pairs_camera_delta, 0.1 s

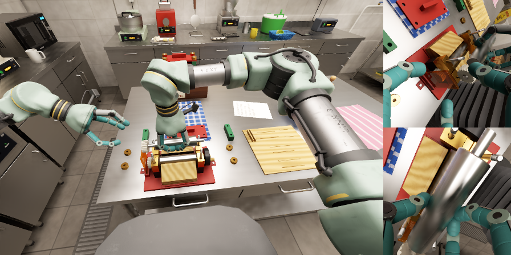R -55 59 517, 5 71 71, 11 70 -71, 26, tips 0 -32 147, 6 14 140, -6 14 140. L -244 10 525, 79 36 49, 60 -61 -52, 63, tips 0 40 147, 35 -20 146, -34 -20 146. Base. Head -7 45. Camera 570, 0 -71 -71

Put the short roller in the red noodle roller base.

R: position x=+0 y=+6 z=+5 rotation rx=+0.3 ry=-0.1 rz=+0.1 grip=-15 thumb thumb_x=+0 thumb_y=+35 thumb_z=-17 index index_x=-13 index_y=-18 index_z=-13 middle middle_x=+14 middle_y=-18 middle_z=-13 | L: position x=+4 y=-3 z=+41 rotation rx=-1.6 ry=-9.1 rz=+8.5 grip=+1 thumb thumb_x=+0 thumb_y=+0 thumb_z=+0 index index_x=+0 index_y=+0 index_z=+0 middle middle_x=+0 middle_y=+1 middle_z=+0 | base forward=+0 left=+0 turn_left=+0.0
